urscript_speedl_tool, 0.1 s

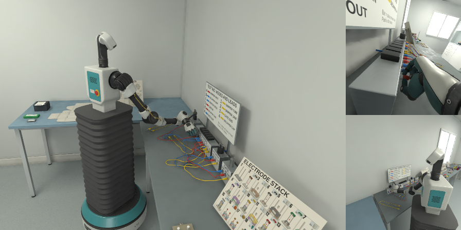R 219 797 1552, 49 82 -29, 4 -35 -93, 1, tips 12 35 106, 18 57 109, 6 46 63, -10 43 55, -22 42 50. Base. Camera 846, 1 37 93, 100 -4 0

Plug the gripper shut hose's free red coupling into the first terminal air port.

speedl(in_tool([0.003, -0.005, 0.003, 0.00, 0.00, 0.00]), a=5)
rq_move(242)
set_thumb([0.000, -0.024, 0.003])
set_index([-0.001, 0.023, 0.002])
set_middle([0.000, 0.000, 0.000])
set_ring([0.000, 0.000, 0.000])
set_little([0.000, 0.000, 0.000])
set_base([0.004, -0.003, 0.00])
